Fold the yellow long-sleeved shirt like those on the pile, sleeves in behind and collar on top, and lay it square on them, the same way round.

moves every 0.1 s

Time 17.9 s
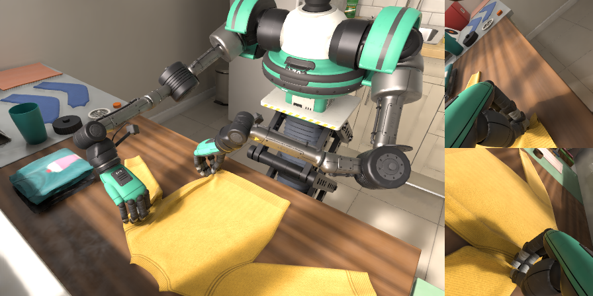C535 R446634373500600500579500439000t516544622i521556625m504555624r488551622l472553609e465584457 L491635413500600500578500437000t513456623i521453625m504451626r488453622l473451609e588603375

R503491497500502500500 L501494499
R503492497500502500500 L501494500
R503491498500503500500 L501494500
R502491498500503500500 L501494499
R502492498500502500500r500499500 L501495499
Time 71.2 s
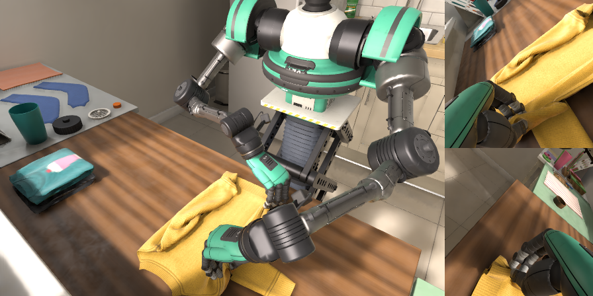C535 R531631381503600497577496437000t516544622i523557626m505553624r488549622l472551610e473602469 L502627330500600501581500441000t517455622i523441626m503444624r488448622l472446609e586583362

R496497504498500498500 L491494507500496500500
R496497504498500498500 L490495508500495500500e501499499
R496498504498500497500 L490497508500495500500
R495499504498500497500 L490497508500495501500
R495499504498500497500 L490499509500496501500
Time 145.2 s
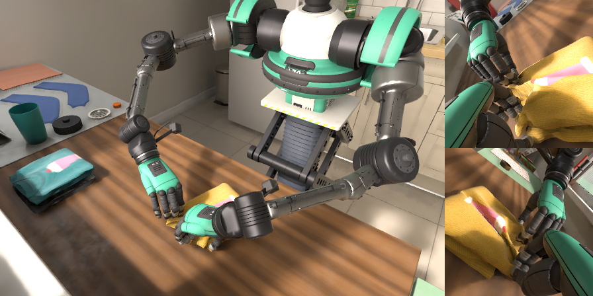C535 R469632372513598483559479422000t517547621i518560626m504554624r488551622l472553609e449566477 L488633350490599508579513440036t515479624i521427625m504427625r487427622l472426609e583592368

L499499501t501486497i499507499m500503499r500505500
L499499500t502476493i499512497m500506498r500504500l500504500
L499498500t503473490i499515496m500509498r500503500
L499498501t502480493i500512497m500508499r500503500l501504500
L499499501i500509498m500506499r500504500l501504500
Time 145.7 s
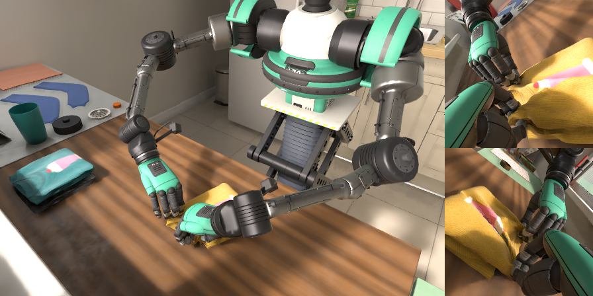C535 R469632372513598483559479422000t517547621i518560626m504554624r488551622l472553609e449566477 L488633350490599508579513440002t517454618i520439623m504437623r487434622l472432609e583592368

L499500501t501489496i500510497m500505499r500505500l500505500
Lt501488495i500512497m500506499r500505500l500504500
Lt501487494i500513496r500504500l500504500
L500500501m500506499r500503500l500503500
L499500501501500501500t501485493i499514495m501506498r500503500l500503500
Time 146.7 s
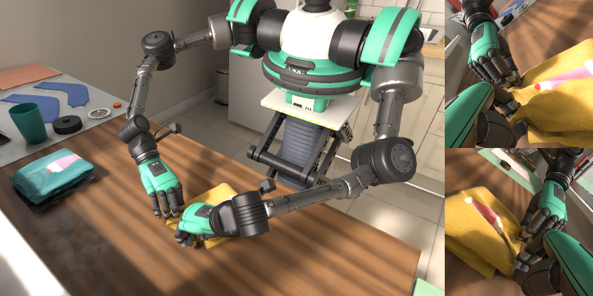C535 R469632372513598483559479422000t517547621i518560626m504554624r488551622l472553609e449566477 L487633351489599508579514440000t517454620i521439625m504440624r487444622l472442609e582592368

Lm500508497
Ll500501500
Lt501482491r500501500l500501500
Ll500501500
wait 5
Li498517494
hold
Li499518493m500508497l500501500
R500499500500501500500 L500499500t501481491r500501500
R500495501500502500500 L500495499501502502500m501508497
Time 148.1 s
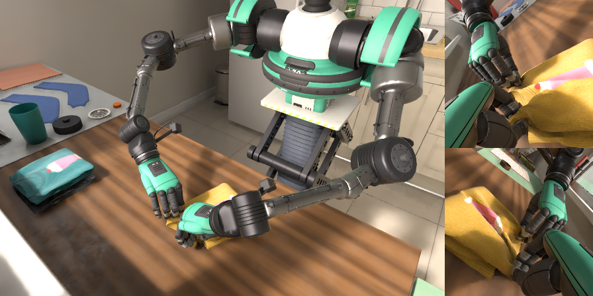C535 R469632372513598483559479422000t517547621i518560626m504554624r488551622l472553609e449566477 L487633351489599508579514440000t518455621i521440626m503441625r487446622l472444609e582592368

R500491502499504499500 L499490498502504503500
R501488503498505499500 L499487497503504504500t501480490m501509496l500501500
R502488504498504499500 L500486497503504504500r500501500
R502487504498504499500 L501486498503505503500i498519493
R502487504498504499500 L501486498503504503500
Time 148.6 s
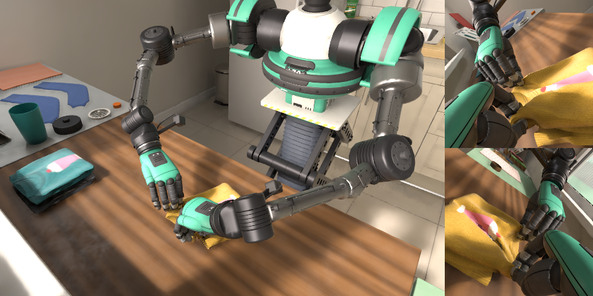C535 R470627374513597480553476419000t517547621i518560626m504554624r488551622l472553609e447563482 L486627350484598514574521436000t518454621i522439626m504441625r487447622l472445609e580590367

R502487504498504499500 L502486498503504503500
R503487504498504498500 L503486498503504502500
R504486505497504498500 L504486499502503502500
R505486505497504499500e498490511 L505486500502503502500e504495496
R505486506498503499500e498489510 L506485501503503502500
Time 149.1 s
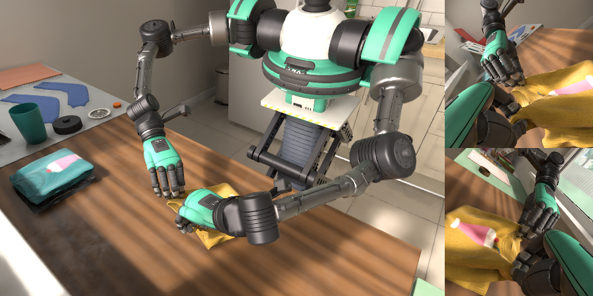C535 R472619376514596474545471416000t517547621i518560626m504554624r488551622l472553609e446559488 L488619350480596520567528432000t517455621i520439626m504442625r487447622l472445609e580587366

R505485506498503498500 L507484502503503503500
R506485506497503498500 L509485502503502503500
R507485507497503499500 L509486502502502502500
R505490505 L506490502m500509496
L503496501501501500500
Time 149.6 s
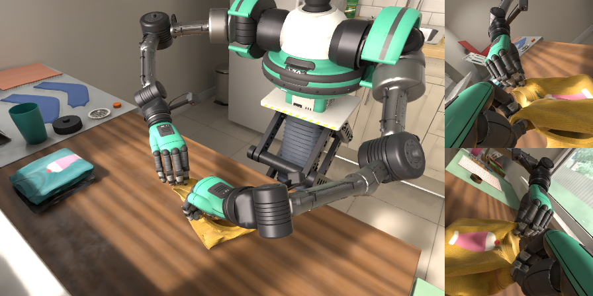C535 R475611379514594469540466415000t517547621i518560626m504554624r488551622l472553609e445555494 L492611351477594525563534430000t517454621i520439626m504442625r487447622l472445609e584587364

hold
hold
R500499500
hold
R501498500 L500498501
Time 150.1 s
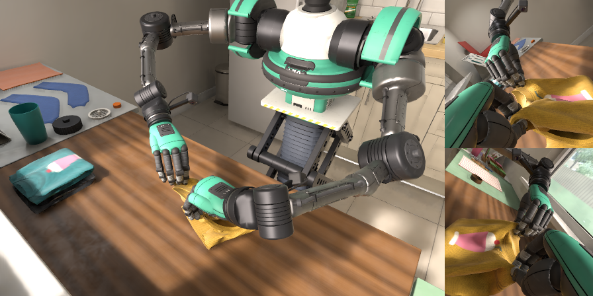C535 R475611379514594469540466415000t517547621i518560626m504554624r488551622l472553609e445555494 L492611351477594526563534430000t517454621i519439626m503442625r487447622l472445609e583587364

R505492503 L505491503
R511483507 L511483506500499500500
R515478510 L516479509
R516479511e500485510 L517479510
R517482511e501486508 L517482510
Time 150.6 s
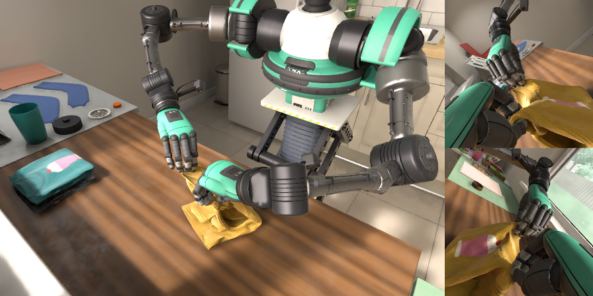C535 R480603383514594469540466415000t517547621i518560626m504554624r488551622l472553609e445550498 L498603354477594525563534430000t517454621i519439626m503442625r487447622l472445609e590588363

R517486511e501489509 L517486511501499500500
R518488512500500499500e501490509 L519487511
R520491513 L521491512501499500500
R521491513500500500500 L522491513500498500500
R522492514 L522492513e527500501
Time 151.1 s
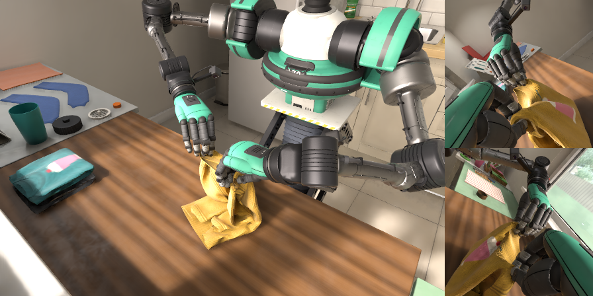C535 R491597389514594469540466415000t517547621i518560626m504554624r488551622l472553609e446545502 L508597361476594524565534432000t517454621i519439626m503442625r487447622l472445609e603591363

R522495514 L522494513501499500500
R521496513 L521496512501499500500
R519499512 L519499511
R517501510 L517500510501499499500
R515504509 L516503510
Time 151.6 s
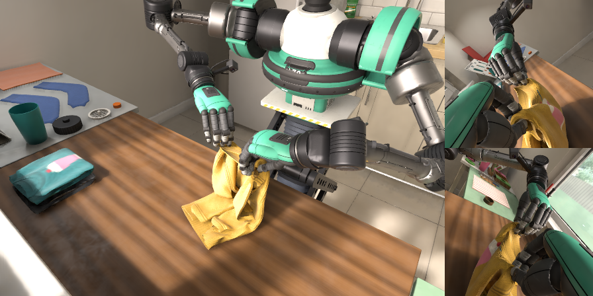C535 R501596396514594469540466415000t517547621i518560626m504554624r488551622l472553609e447544505 L519595367476594524567534434000t517454621i519439626m503442625r487447622l472445609e616592365

R515505509 L515505509500499500500
R514507509 L513507508
R513508508 L512508507
R508506505 L508506505
hold
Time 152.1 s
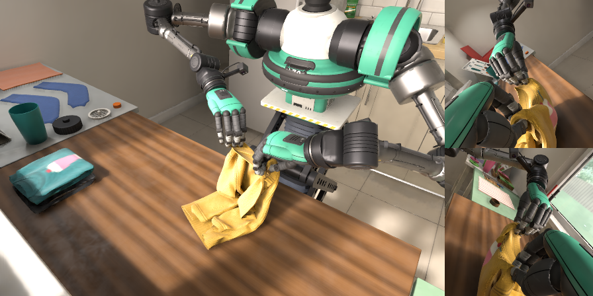C535 R508599400514594469540466415000t517547621i518560626m504554624r488551622l472553609e446547506 L526599371475594523567534434000t517454621i519439626m503442625r487447622l472445609e624593368

hold
R500500500
hold
hold
hold
R491501495 L491501495
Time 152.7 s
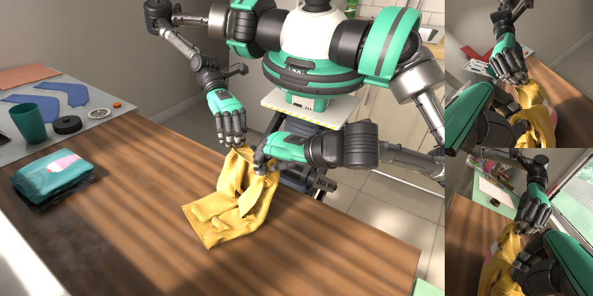C535 R508600400514594469540466415000t517547621i518560626m504554624r488551622l472553609e446547506 L525599371476594524567534434000t517454621i519439626m503442625r487447622l472445609e624593368

R482503490 L482503489
R479505488e500493495 L478506487
R479506488 L479507487500501500500
R480507488 L480508488
R481508489 L480508488
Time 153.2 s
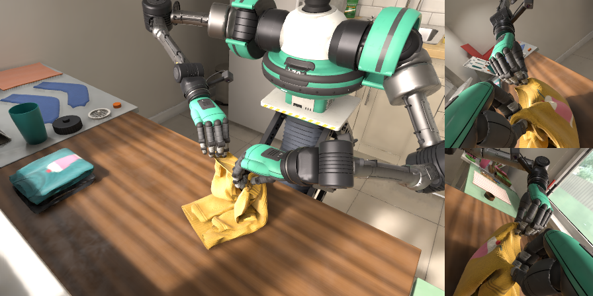C535 R497603393515594469540466415000t517547621i518560626m504554624r488551622l472553609e446544503 L514603364476594525567534434000t517454621i519439626m503442625r487447622l472445609e612594365

R480510489 L481511488499501500500
R480513489 L481513489
R481516489 L480515489500501500500
R481517489 L481517489500502500500
R482518490 L483518489
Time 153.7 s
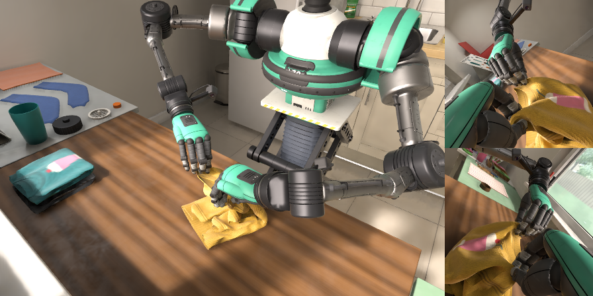C535 R486611387515594469540466415000t517547621i518560626m504554624r488551622l472553609e446548499 L503611358477594526565534432000t517454621i519439626m503442625r487447622l472445609e599594365

R485517492 L484518491499501501500
R487516493 L486516492
R488516494 L488515493499501500500
R490515495 L489515494
R491515495 L490515494
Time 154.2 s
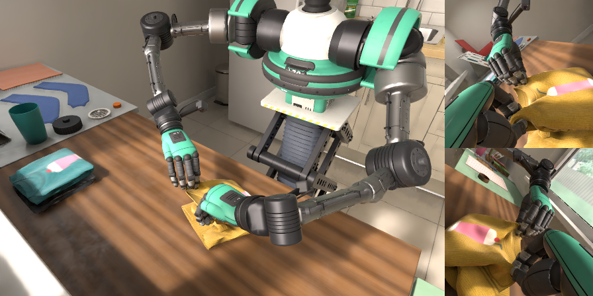C535 R480620383515594469540466415000t517547621i518560626m504554624r488551622l472553609e446556496 L496620354477594526563534431000t517454621i519439626m503442625r487447622l472445609e590593366

R492515495 L491514494
R494513497 L493513496500501500500
R496508499 L496508498
hold
hold
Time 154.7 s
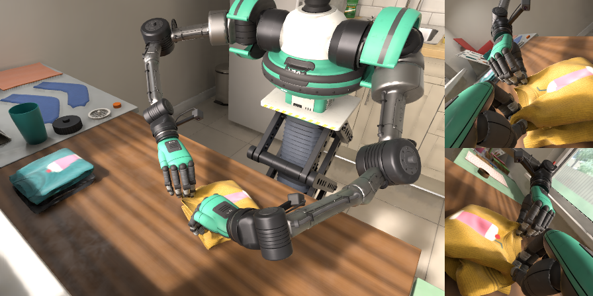C535 R477625382515594469540466415000t517547621i518560626m504554624r488551622l472553609e446560494 L494625352477594526563534430000t517454621i519439626m503442625r487447622l472445609e585592367

hold
hold
R502489500e499489499 L503490500
R504478499 L506480500
R505474498 L507476500
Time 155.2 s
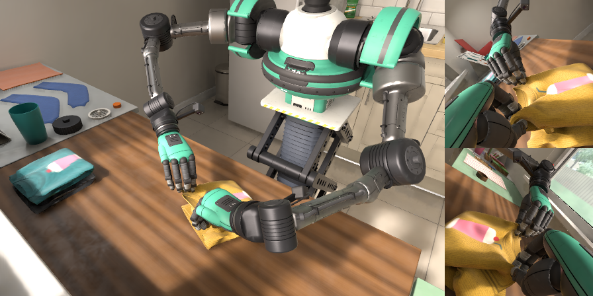C535 R478619382515594469540466415000t517547621i518560626m504554624r488551622l472553609e446556494 L495619352477594526563534430000t517454621i519439626m503442625r487447622l472445609e587592366

R505478498 L507479500
R504482498 L507483499
R504486497 L507488498500500500500
R505490496 L507491498e508496496
R506493496 L508493497
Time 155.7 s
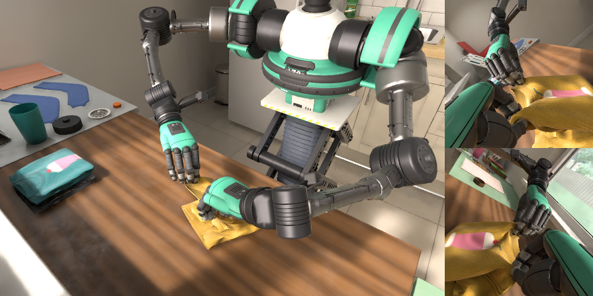C535 R481611380515594469540466415000t517547621i518560626m504554624r488551622l472553609e445552494 L499612351477594525563534430000t517454621i519439626m503442625r487447622l472445609e590590364

R506493495 L509494496
R506495494 L509495496
R506496493 L509496496
R506497493 L509498496
L506499497
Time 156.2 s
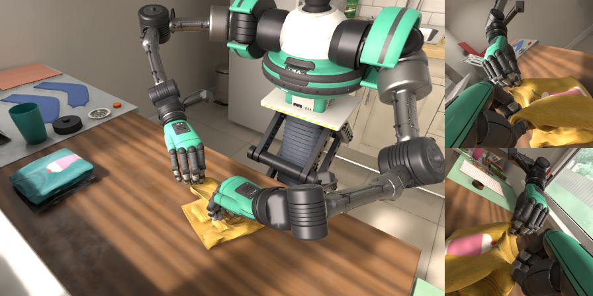C535 R484609377515594469540466415000t517547621i518560626m504554624r488551622l472553609e446549490 L504610349477594525563534430000t517454621i519439626m503442625r487447622l472445609e594589363

R501500499
hold
Lt501480490
hold
R500501499
R498510496 L499502498
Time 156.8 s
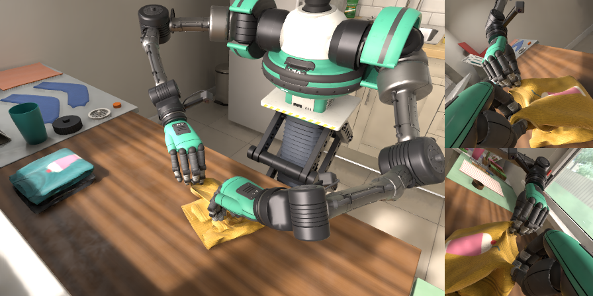C535 R484610376515594469540466415000t517547621i518560626m504554624r488551622l472553609e446549489 L504610349477594525563534430000t517454621i519439626m503442625r487447622l472445609e594589363

R495519494e501508491 L497505496r500501500l500501500
R495522493e501511491 L496507496
R495520494 L496507497
R497519497 L497508498
R498515498 L497507499
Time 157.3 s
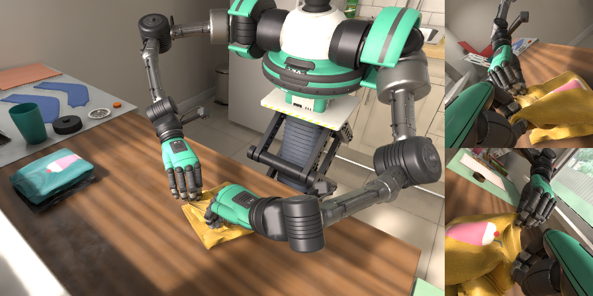C535 R482620373515594469540466415000t517547621i518560626m504554624r488551622l472553609e446556485 L502614347477594526563534430000t517454621i519439626m503442625r487448622l472446609e591589363

R498514500 L497507500
R497513502 L496507500
R497511504 L495507502
R496508505 L495507503
R496504505 L495507503
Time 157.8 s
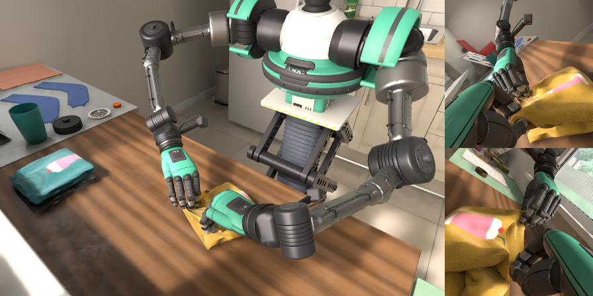C535 R480627374515594469540466415000t517547621i518560626m504554624r488551622l472553609e447561486 L500618348477594526563534430000t517454621i519439626m503442625r487448622l472446609e589590364

R496501504 L495506503
R497501505 L496505504
R497501506 L496505504
R497500507 L495505504
R497499507 L494505504
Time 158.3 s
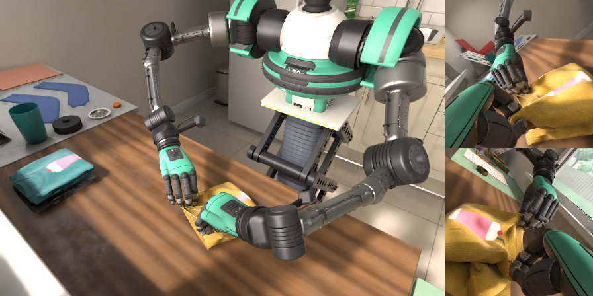C535 R478627377515594469540466415000t517547621i518560626m504554624r488551622l472553609e446562489 L497621349477594526563534430000t517454621i519439626m503442625r487448622l472446609e587591366

R497500507 L494505505
R497500508 L494504505
R497500509 L494503505
R498500509 L495502505
L497501503
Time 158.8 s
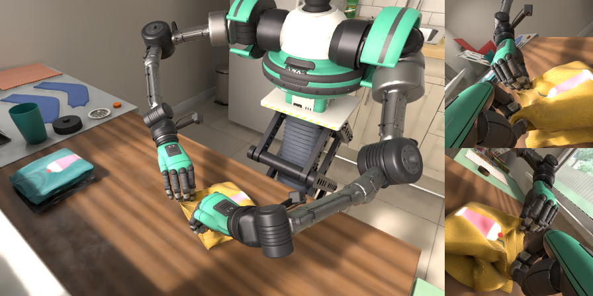C535 R477628382515594469540466415000t517547621i518560626m504554624r488551622l472553609e446562494 L494623352477594526563534430000t517454621i519439626m503442625r487448622l472446609e585592367

R499499501
L500500500
R500500500
hold
hold
hold
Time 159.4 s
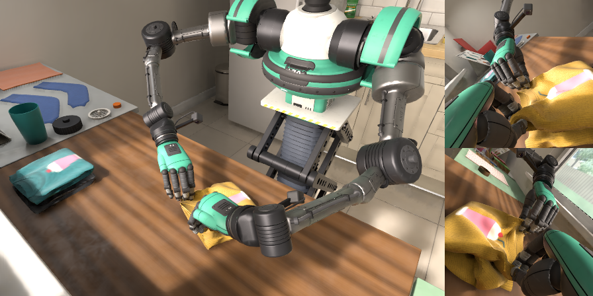C535 R477628382515594469540466415000t517547621i518560626m504554624r488551622l472553609e446563494 L493624352477594525563534430000t517454621i519439626m503442625r487448622l472446609e585592367

R497501499501499501500 L498503499499501499500
R494502497502498501500 L496506498498502499500
R494503497502498501500 L496507498498502499500
R496504498502498501500 L497507498498502498500
R499503499502498501500e500497494 L498507499498502498500
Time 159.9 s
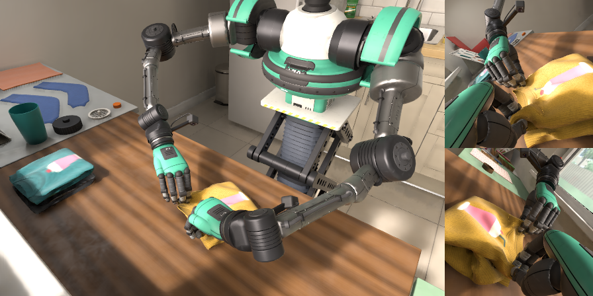C535 R474629381514595473543469415000t517547621i518560626m504554624r488551622l472553609e446564492 L492627351481595523561530427000t517454621i519439626m503442625r487448622l472446609e581590367

R500504500502499501500 L499508500498503499500
R501505500502499501500 L499509500498503499500
R501506500502499501500 L499508500
R501504500 L500505500499501499500
hold
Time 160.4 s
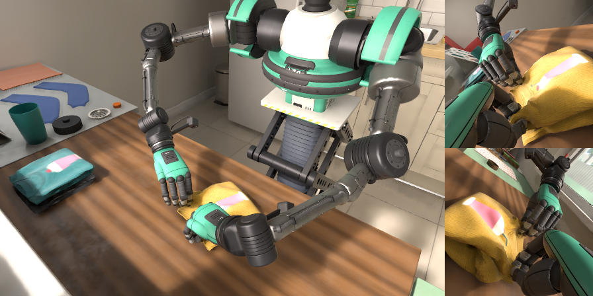C535 R475632381513596475545472415000t517547621i518560626m504554624r488551622l472553609e447563490 L491631351483596522559528424000t518454621i519439626m503442625r487448622l472446609e578589368

hold
R500499500
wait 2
R499500501501500501500t502518491i502481493m500494498 L500499499499500499500t501482492i501518493m501508497r500499500l500499500
R499500502502500501500t500507497i502487496m500498499r500503500l500504500 L501499498498500499500t499494497i501511496m501504498r500496500l500496500
R499499502503500501500t498491502i502498498m500505500r500510500l500507500 L502500498498500499500t498508502i501503498m501498499r500492500l501494500
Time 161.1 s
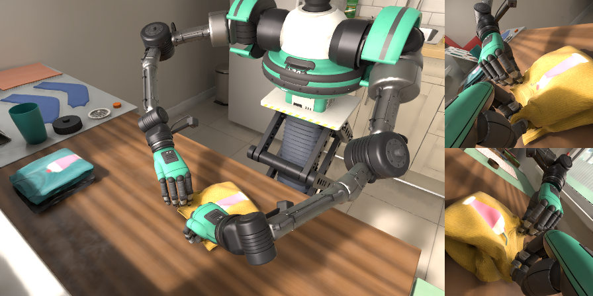C535 R474632381512596477545474415000t518546622i520560627m504554625r488551622l472553609e446562489 L491631351484597520559526424000t518455621i521439626m503442626r487447622l472445609e578588368

R499500503503500502500t497489503i501498499m500504501r500507500l499507500 L502500498498500498500t497512503i500501499m501498500r500493500l500494500
R499500503502500502500t497483503i501504499m500510501r500508500l499510500 L501499498498500498500t497517503i500495500m500493500r500492500l500493500
R499499503502500501500t498491502i501503500m500504501r500503500l500504500 L501499499498500498500t498510502i500496501m500496501r500496500
R499499502503500501500t500492500i500507500m500507500r500507500l501507500 L502499499497500499500t499509500i500493500m500493500r500492500l500492500
R499499502503500501500t500499500i500502500m500501500r500503500l501502500 L502499498497500499500t500501500i500499500m500499500r500497500l500496500
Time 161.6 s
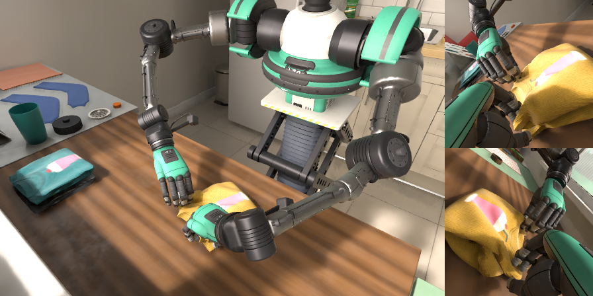C535 R474632383510598482546479414018t515530625i521563625m504563626r488562622l472565609e446560489 L492631350487598516560521423022t515472625i521435626m504435625r487436622l472434609e579588367

R499499502502500501500t500495500i500506500m500506500r500507500l500507500 L502500498498500498500t500505500i500494500m500494500r500493500l500492500
R499499503502500501500t500499500i500501500m500502500r500502500l500502500 L501499498t500501500i500498500m500498500r500498500l500497500
R500495502500500501500t500494500i500506500m500506500r500507500l500507500 L502495500t500506500i500494500m500494500r500494500l500494500
R502491501498500499500t500498500i500501500m500501500r500501500l500501500 L503491501501500501500t500501500i500499500m500499500r500499500l500499500
R503489501498500499500t500494500i500506500m500506500r500506500l500506500 L503489500502500502500t500505500i500496500m500495500r500495500l500495500
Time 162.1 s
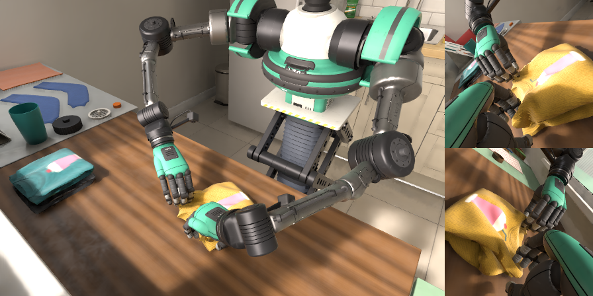C535 R473630384509598483546480413030t515525625i521570625m504569626r488570622l472572609e446558490 L494629349488598515560519423033t515477624i521429626m504429625r487429622l472427609e580588366

R503489502498500499500t500498500i500501500m500501500r500501500l500501500 L503489500503500502500t500502500i500499500m500498500r500498500l500499500
R503489501497500498500t500495500i500505500m500505500r500505500l500505500 L503489501503500502500t500504500i500496500m500496500r500496500l500496500
R502491501497500498500 L503490501502500502500
R502494501 L502494500501500501500
hold
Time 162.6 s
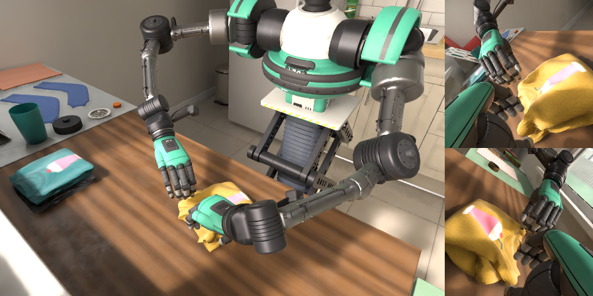C535 R475625384511597479545476414040t514519625i521575625m504575626r488575622l472577609e446558493 L495624349485597519560524423041t515481624i521425626m504425625r487424622l472422609e582588366

hold
hold
R501503500497503499500t501501500i500498500m500498500r500498500l500499500 L503504500503497502500t500499500i500502500m500502500r500502500l501502500
R502506500494507497500t501502500l500498500 L505507500505494504500t500498500i500503500m500503500r500503500
R502507501495507497500i500498500r500498500 L505509500504494504500t501494499i500503499m500501499l500502500
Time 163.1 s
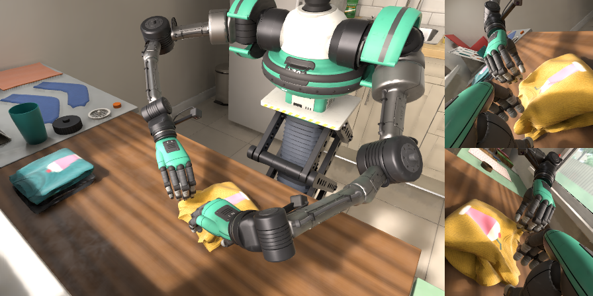C535 R475626384512595473539470413038t515520625i521573625m504573626r488574622l472576609e446559494 L496626349480596522563530428038t515480624i521427626m504427625r487427622l473424609e584590366

R502507500496506498500t500501500 L504509501503495503500t500499500i500501500m500501500
R501508500497504499500e500498498 L503509500503497502500
R501508500498503500500e500499497 L501509500
R501508500499502500500e500500498 L499508501501499501500
R501508501 L500508501
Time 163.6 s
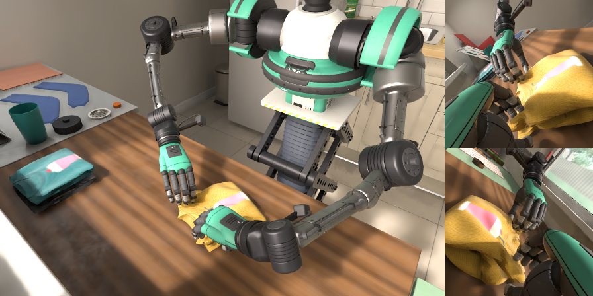C535 R476631384512594469533466412037t515521625i521573625m504573626r488573622l472575609e446559494 L496631350477594525565534432037t515479624i521427626m504427625r487427622l472424609e587594368

R500507500499501500500 L500508500
R500508500 L500508501
R500505500 L500505501
hold
hold
R500501499t500502500i500498500m500497500r500498500l500498500 L499503501t501499500i500502499m500502500r500502500l500502500
